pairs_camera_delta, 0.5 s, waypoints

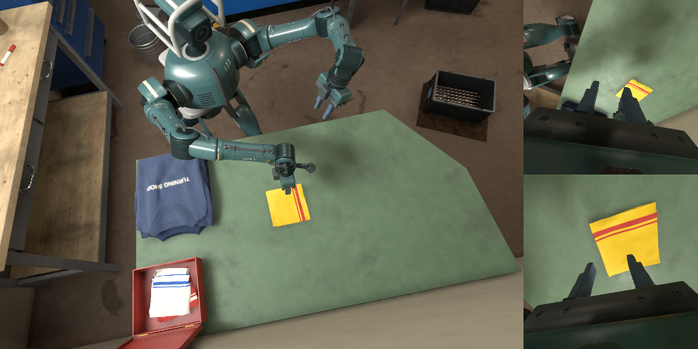R 92 37 1001, 10 46 88, 14 87 -47, 55. L 208 -221 920, -16 49 85, 49 79 -37, 40. Base. Camera 1843, -8 -38 -92

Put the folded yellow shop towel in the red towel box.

R: position x=-5 y=+37 z=+78 rotation rx=-0.3 ry=-0.9 rz=-2.1 | L: position x=+0 y=+0 z=+0 | base forward=+0 left=+0 turn_left=+0.0
